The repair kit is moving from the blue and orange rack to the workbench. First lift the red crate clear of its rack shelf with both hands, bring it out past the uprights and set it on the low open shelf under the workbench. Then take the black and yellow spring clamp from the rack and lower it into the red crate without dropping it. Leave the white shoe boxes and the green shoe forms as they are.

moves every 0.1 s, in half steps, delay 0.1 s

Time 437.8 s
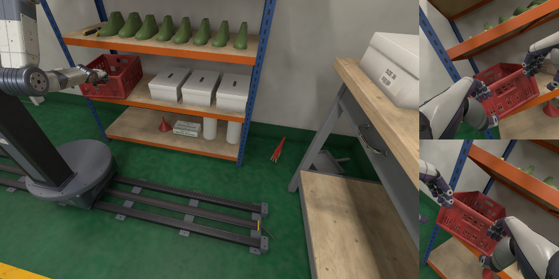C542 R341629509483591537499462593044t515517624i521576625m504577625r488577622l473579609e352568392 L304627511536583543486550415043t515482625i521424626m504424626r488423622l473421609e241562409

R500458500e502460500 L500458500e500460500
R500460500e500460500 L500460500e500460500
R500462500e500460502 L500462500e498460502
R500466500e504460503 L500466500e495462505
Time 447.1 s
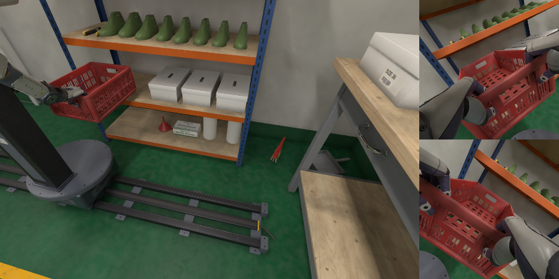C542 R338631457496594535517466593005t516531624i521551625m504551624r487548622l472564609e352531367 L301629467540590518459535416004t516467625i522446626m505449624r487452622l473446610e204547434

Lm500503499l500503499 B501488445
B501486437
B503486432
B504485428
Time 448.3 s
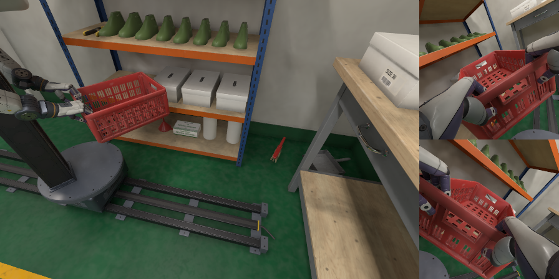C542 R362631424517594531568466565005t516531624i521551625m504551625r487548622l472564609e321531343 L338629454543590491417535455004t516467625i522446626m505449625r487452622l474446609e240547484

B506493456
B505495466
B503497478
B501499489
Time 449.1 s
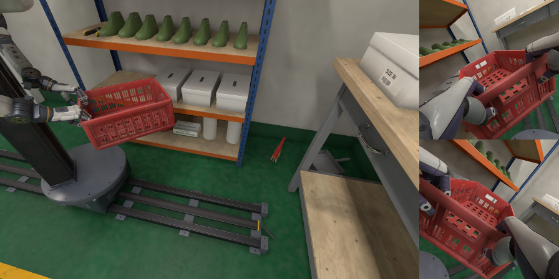C542 R366631415521594528577466554005t516531624i521551625m504551625r487548622l472564609e312531342 L347629448541590485411535470004t516467625i522446626m505449625r487452622l474446609e255547494

B515487490
B518484488
B522481485
B525478483
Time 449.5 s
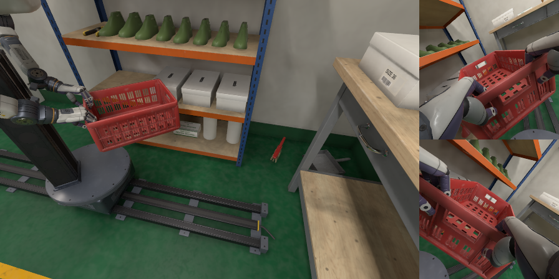C542 R374631412522594527579466551005t515531624i521551625m504550625r487548622l472564609e318531341 L356629446540590484411535472004t516467625i522446626m505449625r487452622l474446609e265547494

B529475481
B533473480
B537471478
B540470476
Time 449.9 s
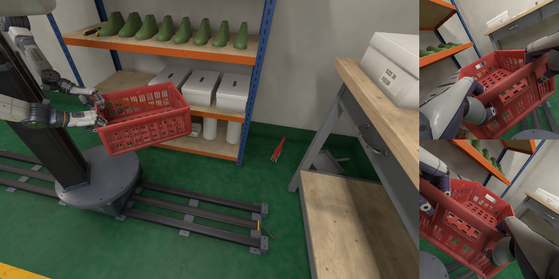C542 R389631406524594526582466547005t515531624i521551625m504550625r487548622l472564609e329531337 L373629440539590481409535477004t516467625i522446626m505449625r487452622l474446609e285547493

Lm500502499l499502499 B544468473
Ri498481491m500498499r502491495l501499500 B547466472
B550466471
B554466470
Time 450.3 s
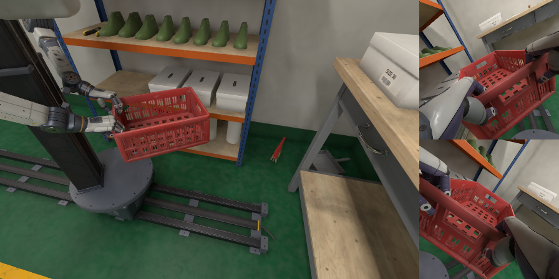C542 R410631397526594524585466540005t515531624i521551625m504551625r487548622l472564609e345531334 L397629433538590478408535484004t516467625i522446626m505449625r487452622l474446609e313547493

B556466469
B559466468
B561466467
B563467466
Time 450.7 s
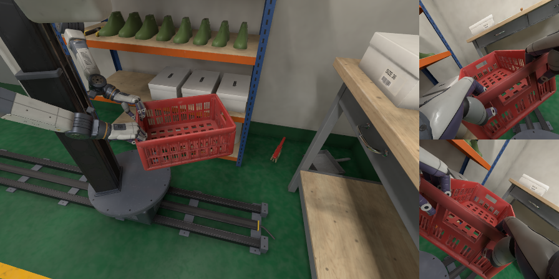C542 R437631387528594521589466532005t515531624i521551625m504551625r486548622l471563609e366531330 L427629424535590475406535493005t516467625i522446626m505449625r487452622l474446609e350547491

B566468466
B567470466
Rt499540481r504491495l503499500 B567472466
B567474466
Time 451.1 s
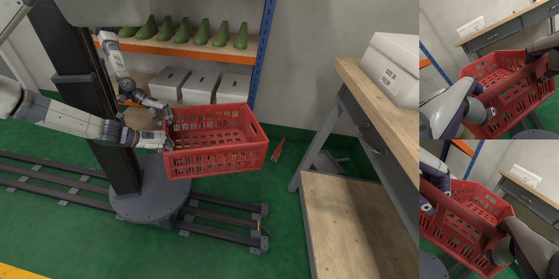C542 R465631375530594518591466522005t515531624i521551625m504551625r486548622l471563609e389531326 L460629413532590471406535503004t516467625i522446626m505449625r487452622l474446609e390547488

B567476466
B566478467
Lt502461480r500501499l498501500 B566480467
B565482468
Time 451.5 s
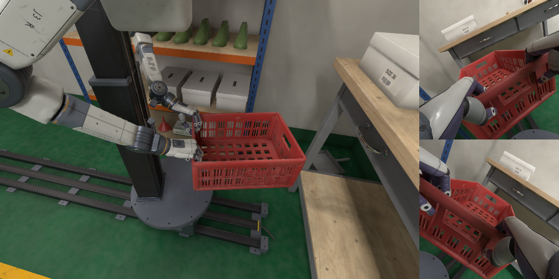C542 R493631364532594515593466512005t515531624i521551625m504551625r488548622l473563609e412531323 L491629402529590468407535513005t516467625i522446626m505449625r487452622l474446609e430547485

B563485469
Lm500502499r501506497l498502499 B560487470
B559488471
B555491473
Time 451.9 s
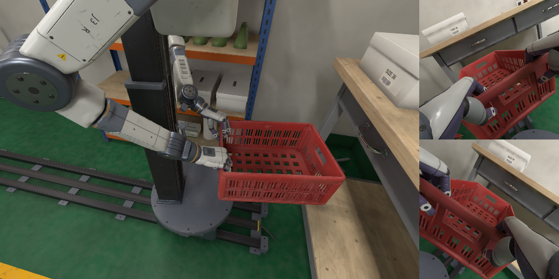C542 R518631355533594512594466503005t515531624i521551625m504551625r488548622l473563609e433531322 L520629393526590465409535522005t516467625i522446626m505449625r487452621l473445609e467547481

Lr501503498 B552493475
Rm500499499r502491495l500499500 B549494476
B544495478
Li497524488r502504498 B540496480
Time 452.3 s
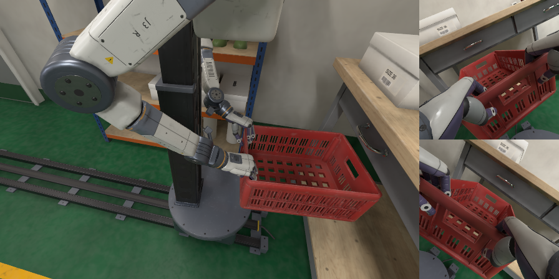C542 R539631347534594509594467496005t515531624i521551625m504551625r488548622l473563609e451531321 L543629385523590463411535529005t516467625i522446626m505449625r487453621l473446608e497547477

B536497482
Rr501492495l499498500 B532498484
B527499486
B522500488
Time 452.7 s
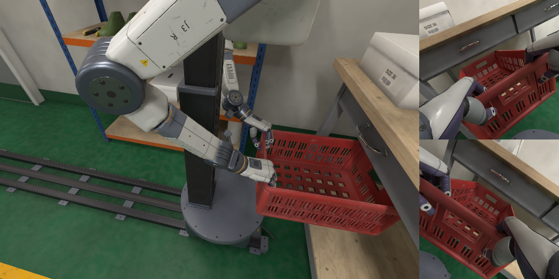C542 R552631342534594507594467490005t515531624i521551625m504551624r489548622l473563609e464531321 L559629379521590462413535534005t516467625i522446626m505449625r488453621l474446608e518547473

B517500491
B513499494
B508500496
B504500498
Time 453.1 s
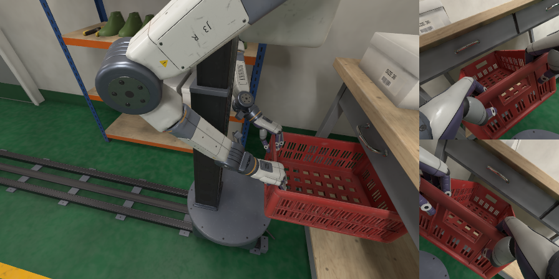C542 R559631339534594506593467488005t515531624i521551625m504551624r488548622l472563609e470531321 L567629376520590462414535537005t516467625i522446626m505449625r488453621l474446609e529547472

hold
hold
R498498500500500500500 L498496500500500500500
R500502500 L500502502
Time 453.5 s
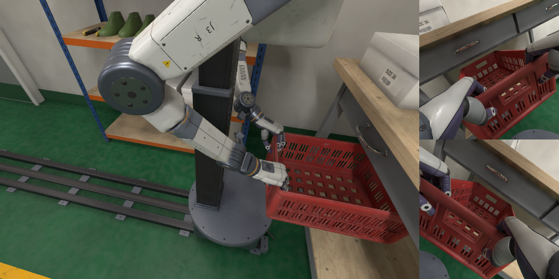C542 R560631339535594506593466488005t515531624i521551625m504551624r488548622l472563609e471531321 L568629376520590462414535537005t516467625i522446626m505449625r488453621l474446609e530547472

R500510502497500491500r501492495l500497499e501514492 L500510502e502514502
R502518500e500528490 L502518500497498493500e504526503
R500528500498502489500e500536490 L500528500e502536502
R500538500498502489500l499499500e502542490 L500536500e502540500
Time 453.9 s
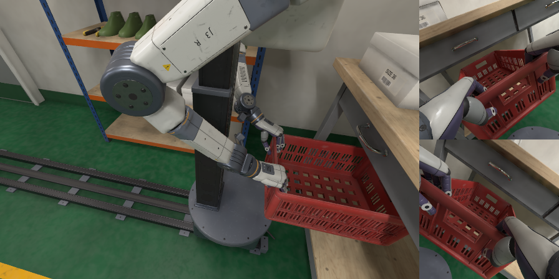C542 R559634339532594507594469488005t515531624i521551625m504551624r488548621l473561609e470534322 L568632376518591462414533538005t516467624i522446626m505448625r488453621l474446608e530550472

R500546500e504548487 L500544500497498493500e504546499
R500550498498500489500e506552487 L500550500e507548497
R500544498e504546489 L500542500e504544501
R500538500498502489500e502542490 L500538500e502542502
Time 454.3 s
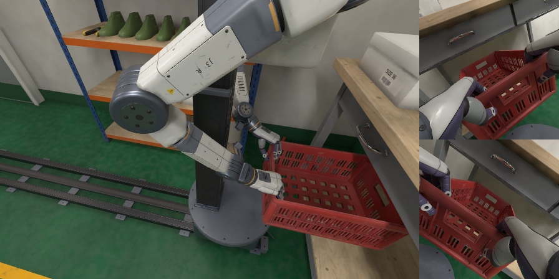C542 R559644339533594507594468488005t515531624i521551625m504551624r488548621l472562609e471544321 L568642376519590462414534538005t516467625i522446626m505449625r488453621l474446608e530559471

R500536500e499540492 L500536500e502540502
R500538500e501542492 L500538500e504542503
R502540500e502544490 L500538500e504542503
R500538500e499542492 L500536502e501540504
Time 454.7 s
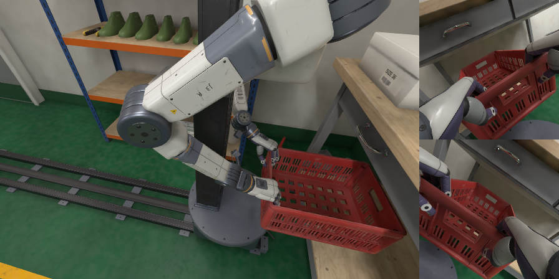C542 R559653339534594506594467487005t515531624i521551625m504551624r488548621l472562609e471553321 L568651376520590462414535538005t516467624i522446626m505448625r488453621l474446608e530569471

R500538500e499540492 L500536500e502540502
R500536500e499540492 L500536500497498495500e502540502
R502538500e500542490 L500538500e502540502
R500540500e500542490 L500538500i497525488m500501500r500503498l497501500e502540502
